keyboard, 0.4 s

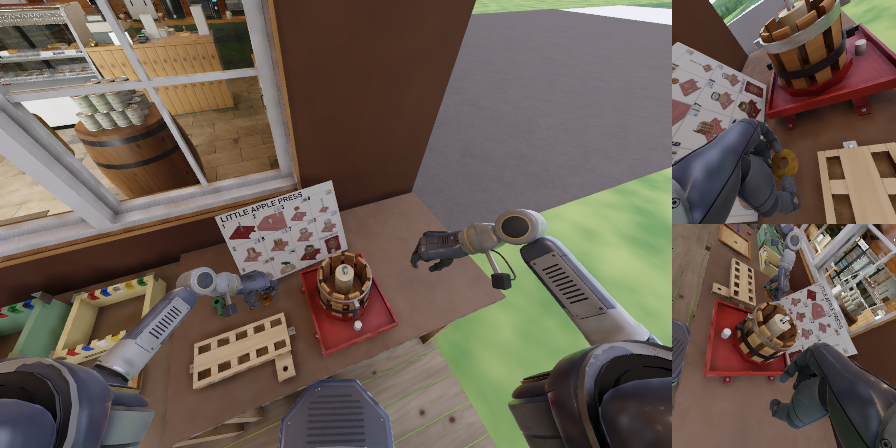R 236 529 303, 2 99 11, -97 0 23, 14, tips 15 26 124, 15 67 125, 7 43 74, -10 40 66, -22 39 60. L -227 712 288, 9 99 -12, -74 -1 -68, 21, tips 17 -22 107, 17 -71 108, 6 -45 66, -10 -42 59, -21 -41 54. Base. Camera 800, 0 76 65, 100 0 0

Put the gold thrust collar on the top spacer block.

L> d61 r71 w8 x15 thumb 0 -1 0 middle 0 0 -1 ring 0 -1 -2 little 0 0 -1
